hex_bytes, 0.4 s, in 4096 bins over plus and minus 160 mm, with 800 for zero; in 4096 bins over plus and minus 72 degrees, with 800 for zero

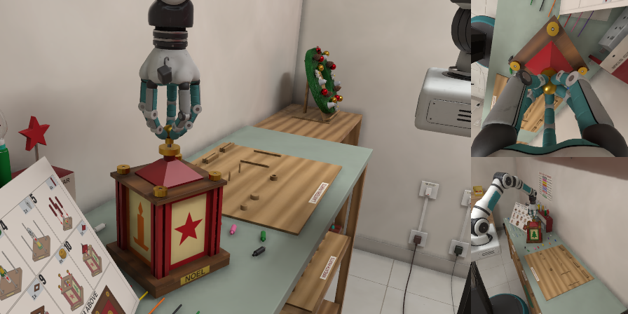R -107 244 801, 0 100 0, -63 0 78, 19, tips 0 -17 146, 16 -5 146, 10 14 146, -10 14 146, -17 -5 146. Base. Camera 526, 2 34 94, 100 -6 0

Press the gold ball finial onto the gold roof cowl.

7F37F28A880D80E800FA3800800800800800800800800800800800800800800800800800800
